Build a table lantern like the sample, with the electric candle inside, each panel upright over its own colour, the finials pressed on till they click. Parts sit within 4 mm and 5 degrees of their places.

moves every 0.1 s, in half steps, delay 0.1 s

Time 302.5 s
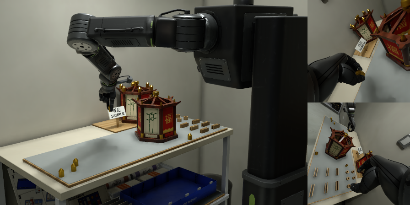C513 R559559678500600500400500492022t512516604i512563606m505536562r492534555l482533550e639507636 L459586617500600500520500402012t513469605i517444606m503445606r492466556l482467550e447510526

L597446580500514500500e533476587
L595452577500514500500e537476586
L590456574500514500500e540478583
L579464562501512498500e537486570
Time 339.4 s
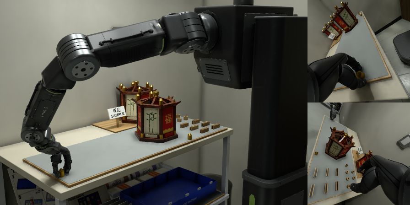C513 R559559678500600500400500492022t512516604i512563606m505536562r492534555l482533550e639507636 L422624525500600500458500409025t513478604i518440606m504440605r492466556l482467550e450525477

Lt501496500i500502500m500502500
Lt501495500i500502500m500503500
Lt501495500i500502500
Li500503500m500503500
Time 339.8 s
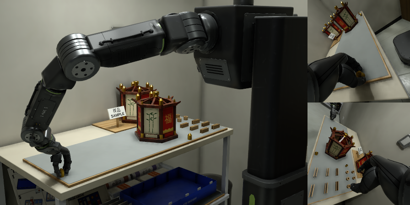C513 R559559678500600500400500492022t512516604i512563606m505536562r492534555l482533550e639507636 L422624525500600500458500409017t514473605i518443606m503443605r492466556l482467550e450525477

Lt500498500
hold
hold
Lm500502499
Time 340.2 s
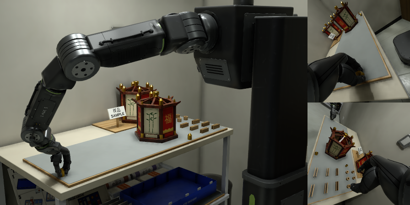C513 R559559678500600500400500492022t512516604i512563606m505536562r492534555l482533550e639507636 L422624525500600500458500409013t514471605i518445606m503445606r492466556l482467550e450525477

L495492505t499499500e502506499
L482480512t499498499m500502499e502506501
L467462522e499508504
L449444536t498498499m501502499
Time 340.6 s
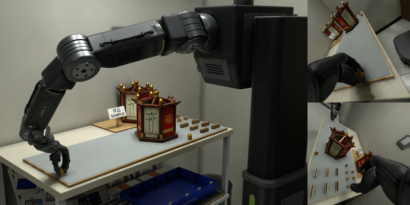C513 R559559678500600500400500492022t512516604i512563606m505536562r492534555l482533550e639507636 L419621527500600500458500409012t514471604i518445606m503446605r492466556l482467550e450526477

L436428547t498497499
L429416556t499496499m501502500
L442406561500496500500t499495499m500502500
L469398568500494500500t500495499m499502500
